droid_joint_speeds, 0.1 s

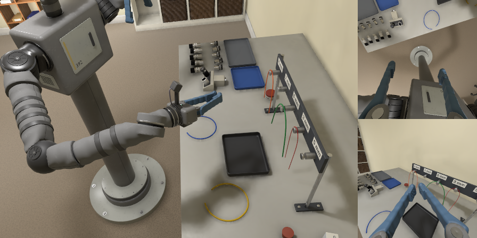R joints 67 40 -60 86 -71 39 -75, 700 -49 1129, 43 88 -18, 88 -37 29, 8. L joints 131 42 -79 118 -94 135 -143, 303 154 1275, 0 0 -100, 2 -100 0, 124. Camera 969 -689 1752, -39 58 -71, 88 46 -11

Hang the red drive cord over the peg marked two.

[0.38, -0.17, -0.87, -0.24, -0.79, -1.20, 2.25, 0.93, 0.00, 0.00, 0.00, 0.00, 0.00, 0.00, 0.00, 0.00]
